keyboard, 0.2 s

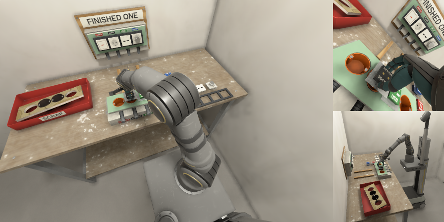R -204 536 489, 0 100 0, -33 0 94, 38, tips 13 14 104, 20 64 105, 6 64 105. Base. Camera 642, 0 82 57, 100 0 0

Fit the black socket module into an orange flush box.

> a1 f10 w1 x15
